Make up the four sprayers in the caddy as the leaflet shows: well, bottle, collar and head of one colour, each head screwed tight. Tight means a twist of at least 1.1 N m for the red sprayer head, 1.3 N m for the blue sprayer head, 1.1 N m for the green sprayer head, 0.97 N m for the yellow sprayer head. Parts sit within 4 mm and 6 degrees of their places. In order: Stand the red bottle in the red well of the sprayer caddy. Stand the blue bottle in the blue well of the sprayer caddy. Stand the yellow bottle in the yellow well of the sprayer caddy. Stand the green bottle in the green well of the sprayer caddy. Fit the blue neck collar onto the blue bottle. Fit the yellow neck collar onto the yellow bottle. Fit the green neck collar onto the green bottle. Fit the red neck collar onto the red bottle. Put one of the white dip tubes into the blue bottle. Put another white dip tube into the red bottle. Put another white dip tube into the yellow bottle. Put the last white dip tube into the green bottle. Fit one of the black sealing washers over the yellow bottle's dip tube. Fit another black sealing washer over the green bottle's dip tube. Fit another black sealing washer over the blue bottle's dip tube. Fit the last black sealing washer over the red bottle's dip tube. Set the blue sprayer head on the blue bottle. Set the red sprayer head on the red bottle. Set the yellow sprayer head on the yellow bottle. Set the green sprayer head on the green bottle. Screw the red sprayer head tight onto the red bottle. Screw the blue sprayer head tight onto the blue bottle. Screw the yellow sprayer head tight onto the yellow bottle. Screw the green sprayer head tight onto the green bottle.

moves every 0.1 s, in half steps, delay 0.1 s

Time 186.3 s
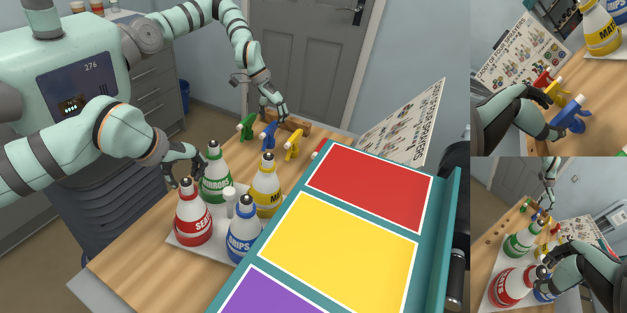C541 R475598352500600500582500558032t513517605i520561606m505561605e395562299 L528620437500600500417500556044t512489605i520432606m506432605e485557519

R445446438500548500500t500487500i500513500m500513500 L497536499
R434452426500558500500t500483500i500516500m500517500 L494544499
R431462421500562500500t500481499i500518499m500518500 L496548501
R430470419500566500500t500483498i500516498m500517500 L498550501
R430478419501566502500 L500546500
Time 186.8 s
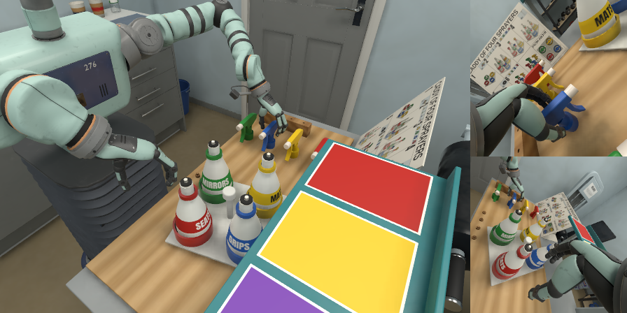C541 R461585335501600500598499518065t513501605i520579606m505578605e374550295 L528631438500600500417500556044t512489605i520432606m506432605e487564518

R434490426501560502500 L498538501
R444502437500550500500 L498526501
R461514456498532501500 L497512499
R479520476499514503500
R491512489
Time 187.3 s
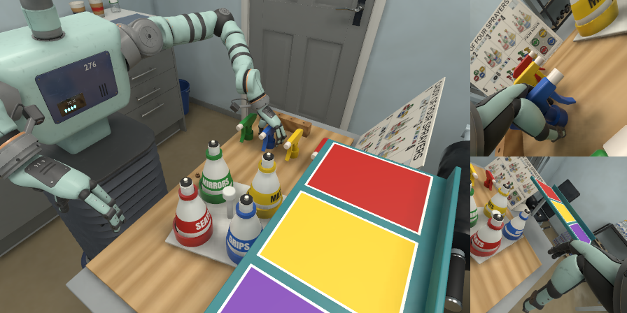C541 R446585317501600500595499469081t513490603i520589604m505589605e354545297 L528641437500600500417500556044t512489605i520432606m506432605e487571517

R496502498
L498498501
Lt500496500i500503500m500503500
Lt500494500i500505500m500505500
Li500505500m500505500
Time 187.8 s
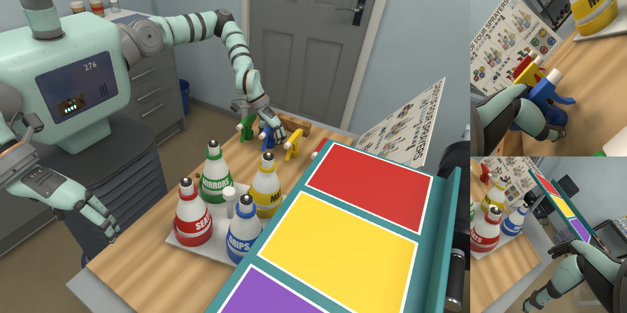C541 R445587316500600500595500467081t513490603i520589604m505589605e353545297 L528641437500600500417500556044t512489605i520432606m506432605e487571517

Lt500495500i500506500m500505500
Lt500495500i500506500m500505500
Lt500495500i500506500m500505500
Lt500498499i500502499m500501499
Lt501492498i499503499m500502499
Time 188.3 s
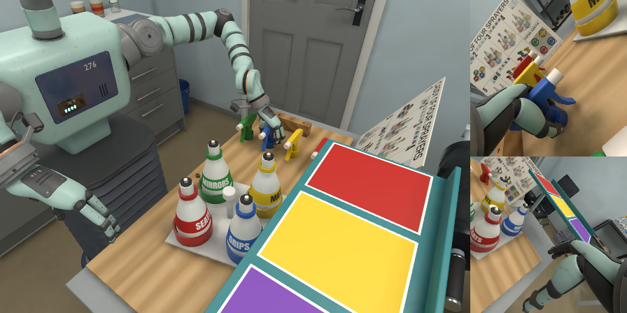C541 R445587316500600500595500467081t513490603i520589604m505589605e353545297 L528641437500600500417500556031t512483605i520440606m506439606e487571517

Lt501487496i499505498m500504498
Lt501485497i499506499m500506499
Li499507499
hold
Lm499506498
